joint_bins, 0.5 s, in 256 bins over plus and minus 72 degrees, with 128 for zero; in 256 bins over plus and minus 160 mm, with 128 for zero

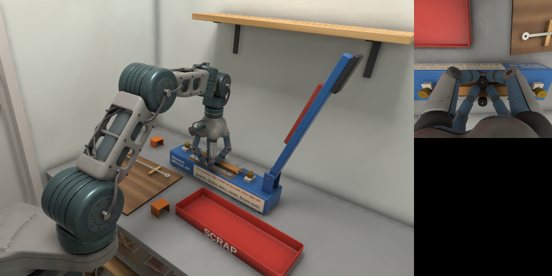R joints 55 -59 37 70 0 73 -37, 628 -104 98, 1 0 -100, 75 66 1, 27, tips 0 -23 157, 23 0 158, 0 23 157, -23 0 157. Torso joints 587. Base. Camera -69 -572 587, 74 51 -44, 60 -80 6

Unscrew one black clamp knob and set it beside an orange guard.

128 128 128 128 128 128 128 6 128 133 125 120 128 124 128 121 124 136 128 124 128 128 128 128
